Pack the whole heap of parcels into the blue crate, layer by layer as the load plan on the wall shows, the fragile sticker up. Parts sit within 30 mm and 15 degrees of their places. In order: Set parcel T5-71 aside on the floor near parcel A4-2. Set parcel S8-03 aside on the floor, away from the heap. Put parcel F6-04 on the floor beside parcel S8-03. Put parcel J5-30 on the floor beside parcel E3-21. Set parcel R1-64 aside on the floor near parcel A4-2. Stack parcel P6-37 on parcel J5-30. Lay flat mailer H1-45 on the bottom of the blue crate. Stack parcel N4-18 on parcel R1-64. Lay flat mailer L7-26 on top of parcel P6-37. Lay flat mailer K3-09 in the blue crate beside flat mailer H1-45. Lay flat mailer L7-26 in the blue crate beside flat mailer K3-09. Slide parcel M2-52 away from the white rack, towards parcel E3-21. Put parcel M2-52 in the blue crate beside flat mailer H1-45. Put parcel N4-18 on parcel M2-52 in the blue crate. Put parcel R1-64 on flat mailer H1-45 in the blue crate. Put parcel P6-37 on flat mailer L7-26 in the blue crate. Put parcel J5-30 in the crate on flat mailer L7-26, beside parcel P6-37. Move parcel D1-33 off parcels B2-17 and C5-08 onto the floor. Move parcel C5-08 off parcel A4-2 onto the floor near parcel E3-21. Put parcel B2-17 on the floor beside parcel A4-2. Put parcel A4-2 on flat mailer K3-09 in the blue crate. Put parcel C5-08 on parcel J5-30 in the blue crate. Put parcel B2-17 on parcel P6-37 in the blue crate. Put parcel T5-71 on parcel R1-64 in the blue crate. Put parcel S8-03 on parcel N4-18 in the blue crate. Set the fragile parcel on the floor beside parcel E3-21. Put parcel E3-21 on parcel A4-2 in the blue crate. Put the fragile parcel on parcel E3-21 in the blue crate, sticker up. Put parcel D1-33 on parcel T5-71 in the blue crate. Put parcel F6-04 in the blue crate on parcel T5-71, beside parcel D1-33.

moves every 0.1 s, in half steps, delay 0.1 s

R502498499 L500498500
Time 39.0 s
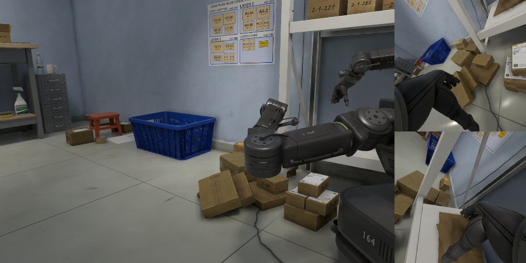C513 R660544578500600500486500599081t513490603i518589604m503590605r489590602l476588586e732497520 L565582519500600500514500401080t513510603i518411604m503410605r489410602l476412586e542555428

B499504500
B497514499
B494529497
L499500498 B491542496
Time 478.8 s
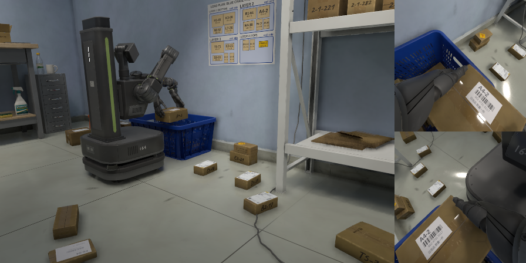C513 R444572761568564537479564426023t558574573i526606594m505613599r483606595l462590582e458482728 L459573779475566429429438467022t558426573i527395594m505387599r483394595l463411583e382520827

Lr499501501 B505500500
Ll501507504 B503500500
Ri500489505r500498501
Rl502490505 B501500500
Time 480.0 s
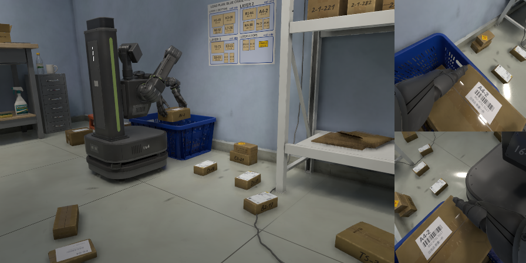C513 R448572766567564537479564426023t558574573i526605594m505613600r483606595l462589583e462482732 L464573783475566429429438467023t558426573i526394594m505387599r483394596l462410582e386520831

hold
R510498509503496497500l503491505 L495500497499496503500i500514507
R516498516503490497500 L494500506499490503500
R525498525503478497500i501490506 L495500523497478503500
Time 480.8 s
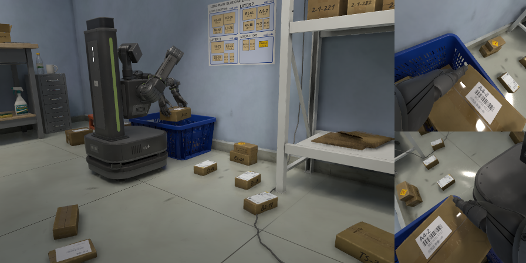C513 R452573770559564548492564424023t558574573i527606594m505613599r483606595l463590582e465482731 L464573790489566426436438455022t558426573i527394594m505387599r483394595l462410582e382519832

R553500552503448497500 L501502552497448503500
R554500554505446496500 L501502552496448501500
R555500556506446498500r500498501l502490505e553524476 L502502550496448501500e475480500
R556500559506446498500e563536473 L501502548498448501500
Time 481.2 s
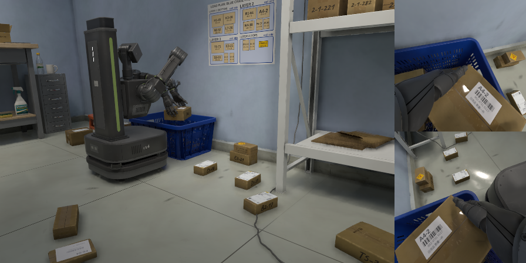C513 R459573778544565562514564424023t558574573i527606594m505613599r483606595l463590582e471484727 L465573800509566426451438439022t558426573i527395594m505387599r483394595l462410582e377517834

R556500561506448498500i500488506e563538473 L503500546498448501500r500501502
R557500563506448498500 L504502543498448501500i499514506
R557498563506448498500l502491505 L506502542496446501500
R556498566506446498500 L507502540496446499500
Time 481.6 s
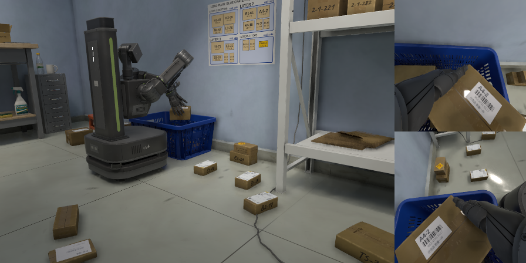C513 R467574786525564572534564431023t558574573i527606594m505613599r483606595l462589583e480489723 L467574809529567431470438427022t558426573i526395594m505387599r483394595l462410582e373514833

R556498568504446499500 L509500539496446499500r501502501
R555498570504446501500i499488506 L510500537497448499500
R556498572504446501500 L514500535497448499500
R554498573506446500500r499498501 L516500535497448499500
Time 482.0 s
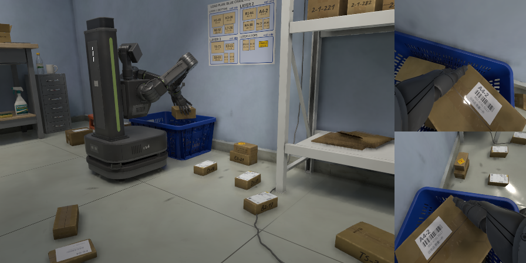C513 R475574795504565576551564443023t558574573i526606594m505613599r483606595l462590583e487494719 L468574817547566442491438422022t558426573i526395594m505387599r483394595l462410582e372511833

R553500575506446500500e528540497 L518500534497448499500
R551498576506446500500e525542504 L520500533497448497500i500513507r500502501
R549502576506448500500e523546511 L521502531497448497500
R543514570507454502500i500487506e521554518 L522514527499454496500l501508505
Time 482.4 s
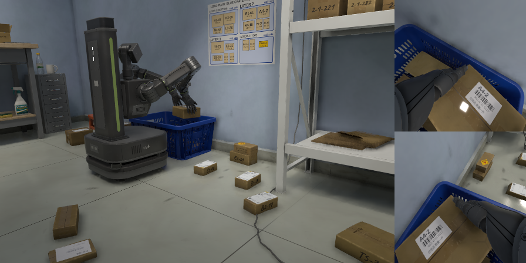C513 R483575805483565574565564459023t558574573i526606594m505613599r482606595l462589583e492500717 L470575825561567457513438423022t558426573i526395594m505387599r483394595l462410582e375508831

R535534560505460503500 L520534521499462496500
R521564544505472503500r500499501 L516566511499474496500e533538504
R510592530e517576530 L512592504497484497500e534562512
R499612517e517586530 L509614497e528588520
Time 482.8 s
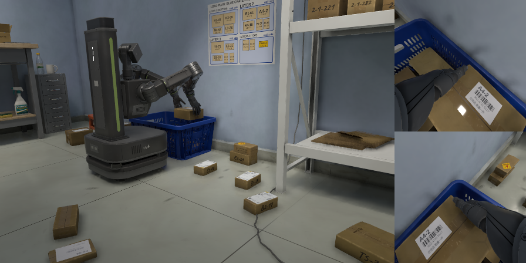C513 R489581813468564570572564473023t558574573i526605594m505613600r483606595l462589583e495508720 L472581830568567470528438426022t558426573i526395594m505387599r483394595l462410583e379508830

R493624511 L508624493l502508504e529596518
R492630507i500488506l503491504e511598528 L508630491e531590511
R489632506r501499501e508608525 L507632489i499513507e528600509
R489632506e504606524 L507632489l502508504e525604504
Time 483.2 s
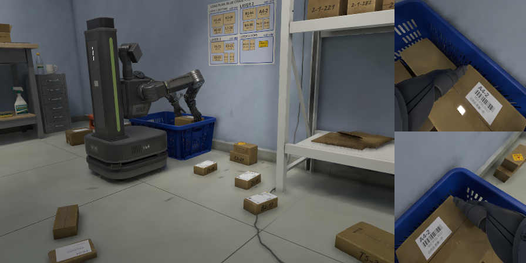C513 R490600814467564569572564475022t558574573i526605594m505613600r483606596l462589583e497520724 L473600830569567471530438427022t558426573i526395595m505387599r483394595l462411583e383521832

R489628506i500489506l502492504 L508628491
R489614506r500499500e492594522 L506614492e520572496
R489598506e491590516 L507598489i500513506e527574491
R489578506e491576511 L507578489
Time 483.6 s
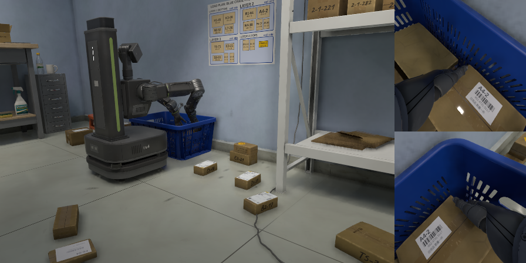C513 R490620814467564569572564475022t558574573i527605595m505613600r483606595l463589583e498535727 L473620830569566471529438427022t558426573i526395595m505387599r483394596l462411583e386535833

R490562508 L507564489
R490550508 L508550491l502507503
R490540508 L508540491r500501500
R490526508i499489505l502493504 L508524491
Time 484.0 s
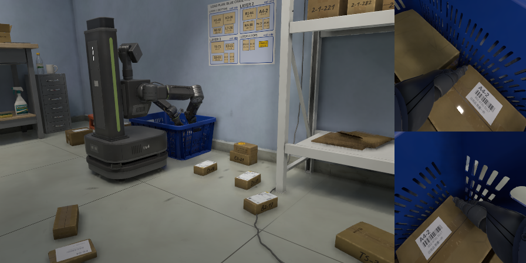C513 R490630814467564569572564475022t558574573i527605595m505613600r483606595l463589583e497544728 L473630830569566471530438427022t558426573i526395595m505387599r483395596l463411583e389543832

L508512491i499512505
R490502508 Lr500500501
Ll501506504
hold
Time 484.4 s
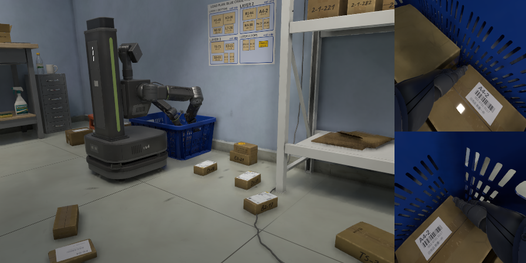C513 R490632814467564569572564475022t558574573i526605594m505613600r483606595l463589583e496547729 L473633830569566472530438427022t558426573i526395594m505387599r483394595l463411582e389545831

Ri499490505
Ri500494504m500503498r499503498l501496503 Li500508505m500497498r500498498l501504503
R491496505 L506496492r500497498l501504502
R495498504i500495503m500503498r499503498l500497502 L504496494i500507504m500496498r500496497l501503502
R498498501i500498502m500504497r500504497l500499501 L503496497i501505503m500496498r500496497l500502501
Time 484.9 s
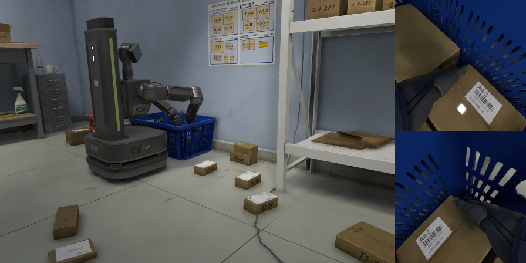C513 R489632814467564569572564475024t558574573i527606594m505615598r482608594l462591582e496547729 L473633830569566471529438427024t558426573i526393593m505385598r483391594l462409582e389545831

R500498500m500503498r500502498l500498501 L501496497m500498499r500498498
R501498497i501502499m500505496r500505496l499502498 L498496501499500498500i502501501m500496497r499496497l499499499
R503498497i500500499m500502499r500502499l499501499 L496496501m500498499r499499499
R503492497i501504497m500503498r500503498l498503497 L496492501i502499500m500497497r499498498l499498498
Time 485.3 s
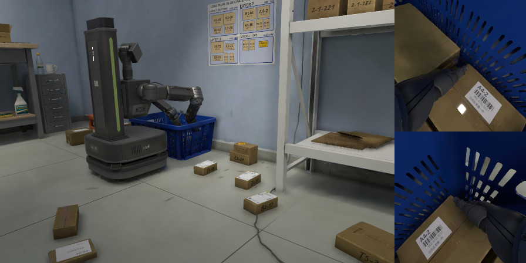C513 R489632814467563570572565475027t558574573i527607594m505620595r482613590l462592581e496547728 L472633830570566471529437428027t558426573i527392593m505380595r482387590l461408581e389545831

R501484497i500505496l499504497 L498484501i501499499m500499499r500499499l499497498
R499464498i500505496 L498466501i501498498l500497497
R499444498 L500446500i500496497
R500430500 L500430500i499496497l500499499
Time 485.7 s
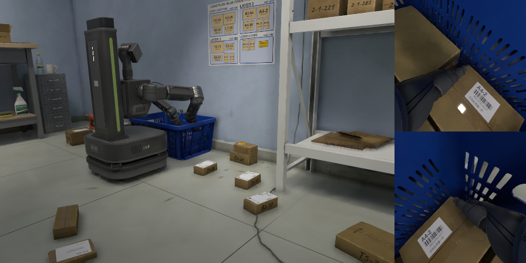C513 R490629814466563570572565476031t558574573i527612590m505622593r482614589l460596578e497546727 L472630830570565471529437428029t558426573i528390591m505378593r482386589l461405578e388544832

R500422500i500501499 L500422500
R500410500 L500408500i499499499
R500398500e509436482 L500396500e479436507
R499390498e508432480 L500388500e480434504
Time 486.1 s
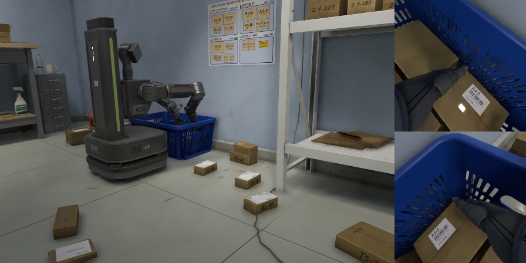C513 R490617814466563570572565476031t558574573i527613588m505622593r482614589l460596578e499539725 L472618830570565471529437428031t558426573i527387589m505378593r482385589l460404577e385537833

R497386499e506434479 L499386498e480434503
R498382494e506434473 L502382493e478432499
R500382487e506436466 L502382482498502501500
R499396466499498504500e511442450 L509396457494502500500
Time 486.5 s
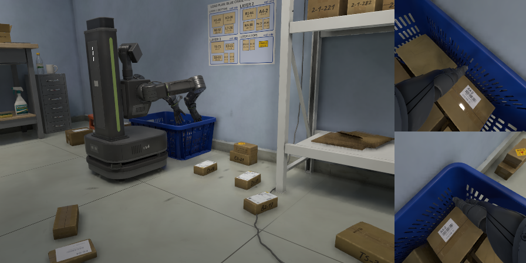C513 R490600813467563570572565475031t558574573i527613588m505622593r482614589l460596578e500529722 L472600830570565471529437428031t558426573i527387589m505378593r482385589l460404577e382527834

R497418442498498507500 L514418428492502501500
R498444418497498511500 L521442398488502502500
R498462401498498513500 L524462378488502502500
R499472391496498514500 L526472365485500501500
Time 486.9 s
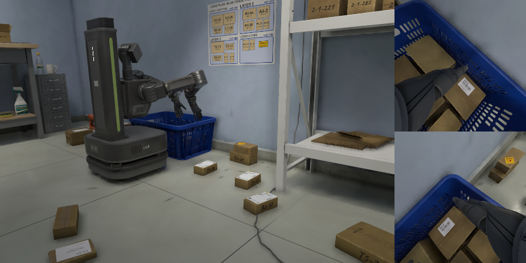C513 R490588805464562570569568475031t558574573i527613588m505622593r482614589l460596578e502520713 L475588819569565468529434430031t558426573i527387589m505378593r482385589l460404577e382519832

R498478387496498514500 L527478360485500501500
R497480385496498514500 L526478358483500499500
R497482385497498516500 L526478358484502501500e563488462
R499482384497500516500 L526480358483502499500e566490457
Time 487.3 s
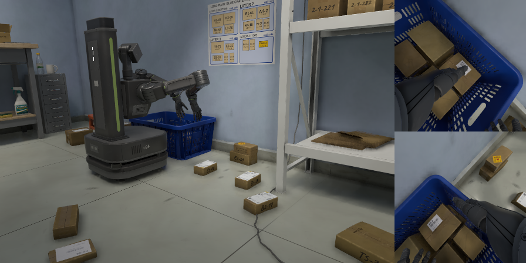C513 R489584787459560569565572475031t558574573i527613588m505622593r482614589l460596578e505519695 L479584798569562463529429436031t558426573i527387589m505378593r482385589l460404577e390517828

R499484384495500516500 L527480360484502501500e568492452
R499484384497500516500 L527480360483500499500e567494448
R498484387496498514500 L527480360483500499500e568496444
R498482389496498514500 L526480365483500499500
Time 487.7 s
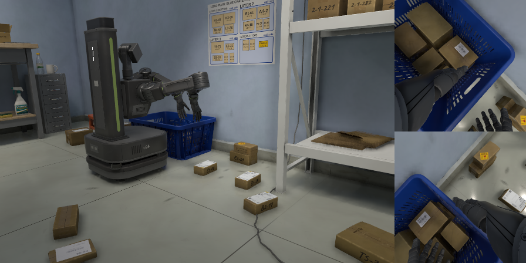C513 R489581770455558568558577474031t558574573i527613588m505622593r482614589l460596578e505521676 L483581776569559458530424442031t558426573i527387589m505378593r482386589l460404577e400515821

R498484395496500514500 L523482374485500501500
R499488416497500511500 L518486397487500500500
R498492437499500509500 L512488424
R498496463 L508492455
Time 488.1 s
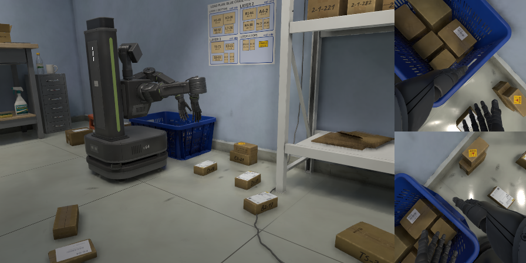C513 R489579755451555567553580473031t558574573i527613588m505622593r482614589l460596578e501527658 L487579757569556454530420448031t558426573i527387589m505378593r482386589l460404577e410514812

hold
L501498491497502499500
R499498498
hold
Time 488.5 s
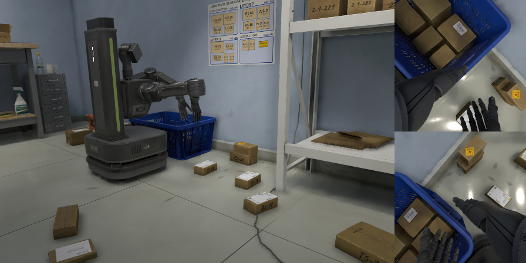C513 R489578751450555567552581473031t558574573i527613588m505622593r482614589l460596578e499529653 L487578753569555453530419449031t558426573i527387589m505378593r482386589l460404577e412515809

L498498501500500500500
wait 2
B499497500
B495489501
B489477501
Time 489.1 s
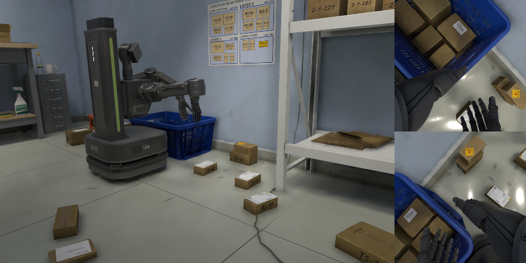C513 R489578751450555567552581472031t558574573i527613588m505622593r482614589l460596578e499529653 L488578752569555452530419449031t558426573i527387589m505378593r482386589l460404577e412515809

R499498498500500500500 B483465502
B478456502
B475448503
B472443502
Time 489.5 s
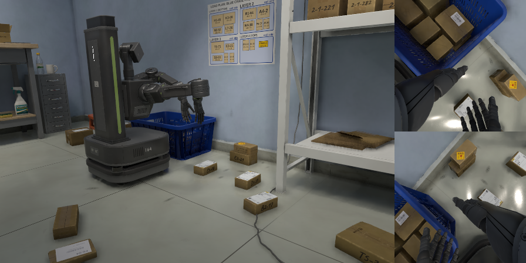C513 R495578735449555566552581473031t558574573i527613588m505622593r482614589l460596578e504529640 L493578737569555453530419449031t558426573i527387589m505378593r482386589l460404577e417515796

B471441503
B471442503
B473445503
B476451502
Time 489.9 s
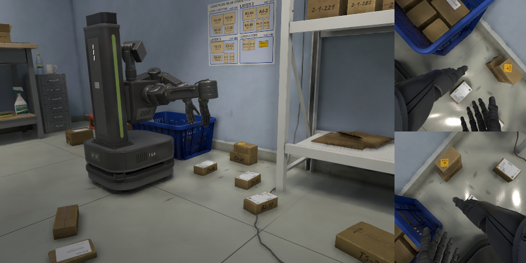C513 R504578710449555566552581473031t558574573i527613588m505622593r482614589l460596578e514529616 L502578712569555453530419449031t558426573i527387589m505378593r482386589l460404577e425515771

B480459502
B486470501
B491482501
hold
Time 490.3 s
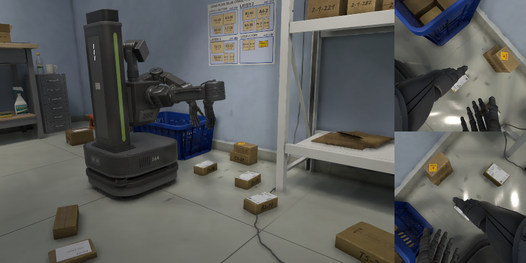C513 R510578695448555566552581473031t558574573i527613588m505622593r482614589l460596578e521529598 L508578696569555454531419449031t558426573i527387589m505378593r482386589l460404577e431515752

hold
hold
hold
hold
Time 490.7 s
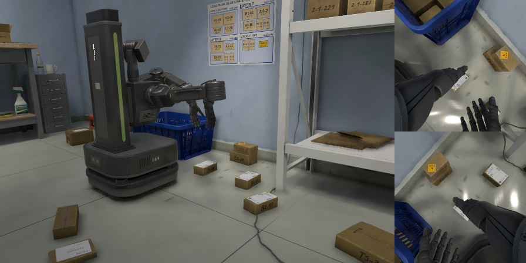C513 R510578694448555566552581473031t558574573i527613588m505622593r482614589l460596578e522529597 L508578696569555454531419450031t558426573i527387589m505378593r482386589l460404577e432515751

R504524499 L504524499e510524499
R510550499500498500500 L508550499500498500500e516556503
R513574500 L510574499e518588509
R508584499 L506586500e516602509
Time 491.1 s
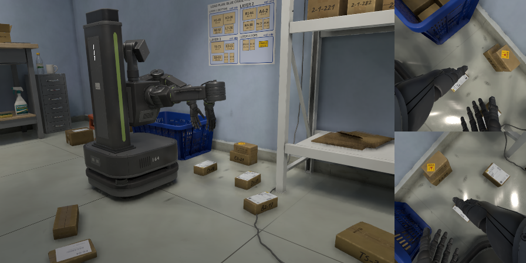C513 R511582694448555566552581474031t558574573i527613588m505622593r482614589l460596578e522530597 L509582696570555454531419450031t558426573i527387589m505378593r482386589l460404577e433517751

R504600501e510526518 L502602499e510616511
R502618499 L500618500
R499632498 L500634500e501634497
R497638499e516546535 L497640499e493644492
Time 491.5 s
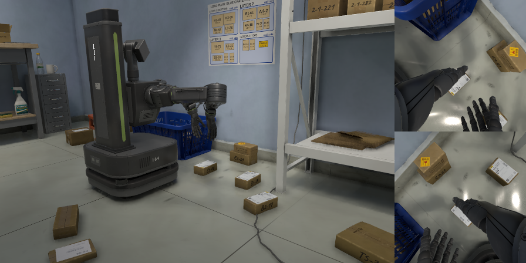C513 R512598694447555565552581474031t558574573i527613588m505622593r482614589l460596578e523533599 L510598696570555454531419450031t558426573i527387589m505378593r482386589l460404577e435534752

R497638499499500498500e516546541 L497640499e487640487
R497630499 L496630499e481632481
R499606498 L496606499e481604481
R499576498 L496578501e482580483
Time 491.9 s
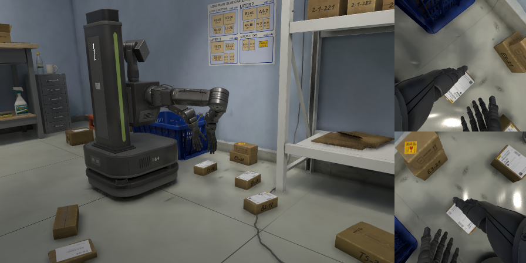C513 R512619694447555565552581474031t558574573i527613588m505622593r482614589l460596578e526539605 L510619696570555454531419450031t558426573i527387589m505378593r482386589l460404577e434555751

R499544498 L498546501e487550487
hold
hold
hold
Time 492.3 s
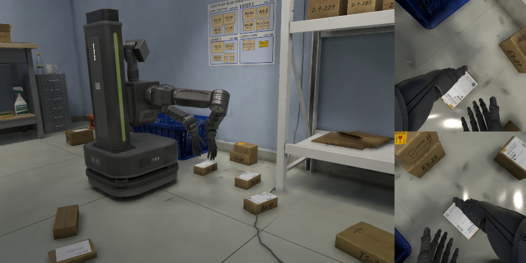C513 R512627694448555565553581474031t558574573i527614588m505622593r482614589l460596578e527542609 L510627696570555454531419450031t558426573i527387589m505378593r482386589l460404577e431565748

hold
R499528498e499522504 L499526498
R499554498e499536511 L501552497e487552481
R499568498e500542519 L499568498e480570473
R499564498e501536523 L500566500499498498500e475576470
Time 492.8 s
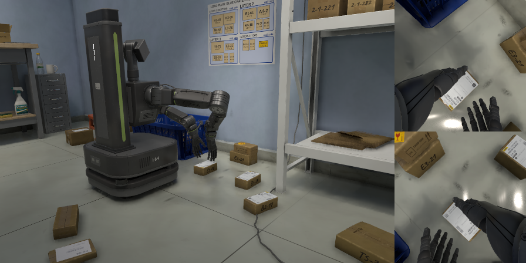C513 R512630694448555565553581474031t558574573i527614588m505622593r482614589l460596578e527545610 L510630696570555454531419450031t558426573i527387589m505378593r482386589l460404577e431567747

R499562498e503530527 L498564501e475570468
R499562498 L498564501e475564468
R500554500 L498554501e479554469
R500540500i500497502m500499501r500497502l500499500 L498540501i500501500m500502501r500503502l501502502e483542474
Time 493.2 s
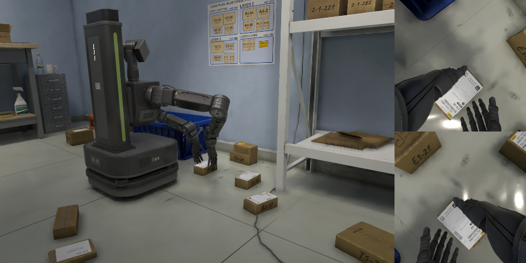C513 R512640694448555565553581474031t558574573i527614588m505622593r482614589l460596578e527550613 L510640695570555454531419450031t558426573i527387589m505378593r482386589l460404577e427578743

R497522503i500496503m500496503r500496503l501497502 L501522497i500503502m500504503r500504503l501503503e490530478
R495510504i499495504r500494504l501497502 L504510494i500504503m500505504r501505504l501504503e496522480
R492502507i499494505m500496503r501494505l502495504 L508502493i499506504m500507505r501506505l501503502
R492500507m500494504 L508500493i499506504l501504503
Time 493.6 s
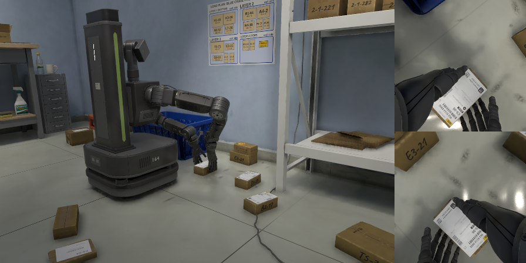C513 R511646694448555565553581474028t558574573i527610591m505619596r482610592l461594579e527552616 L510645695570554455531419450028t558426573i527389590m505382596r482389592l461407580e425584739

Ri500499501m500499501l500499501 Li500502501m500502501r500502501l500501501
Ri500498501m500498501r500494503l500499501 L504498494500500500500i500502501m500503502r500504502l501502501
Rt499500500i499496503m500497502r501492504l501497502 Lt499499500i500503502m500505503r500505503l501503501
R495498504503500501500t499501499i499494503m500495503r501491505l501496503 Li500502502m500504503l501502501
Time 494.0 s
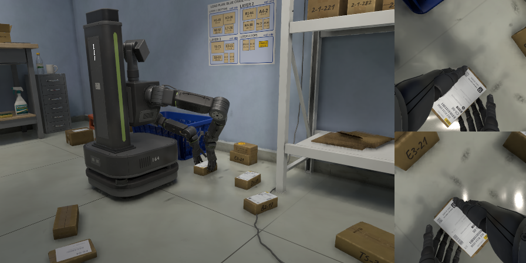C513 R511646694448556565553580473026t558574573i527608593m505616598r483609594l462592581e527553617 L511646695570555455531419450024t558426573i527393593m505385598r483391594l462409581e425584738

Ri499495503m500496502r501493505l501497502 Lt500500499m500502502r500503502l500502501
Rt497502499m500494504r501493505l501497502 Lt501501500m499502502l500502502
Rt501499500i500499500m500498501r500499501l500499500 Lt501501500m499503502r500504502
R496494506 L503494497i499503502m499504502r500504503
